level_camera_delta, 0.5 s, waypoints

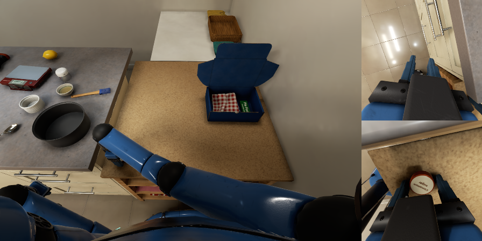R -288 737 308, 0 100 0, 1 0 100, 68. L -518 648 112, -38 90 19, 45 0 89, 31. Base. Head -3 54. Camera 752, 0 81 58, 100 0 0

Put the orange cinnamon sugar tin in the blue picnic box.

R500500500500500500492 L500500500 B500500500
